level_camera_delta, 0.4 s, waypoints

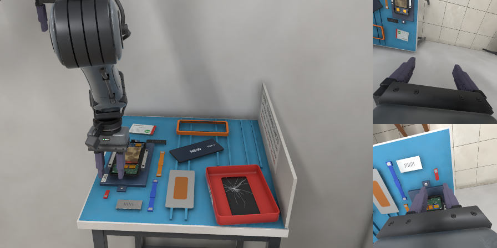R -185 603 817, -1 100 -7, -100 0 4, 40. L -361 315 1139, 0 100 0, -100 0 4, 94. Base. Camera 655, 1 49 87, 100 -2 0

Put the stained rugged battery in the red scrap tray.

R524492592507500500528 L500500501 B500500500
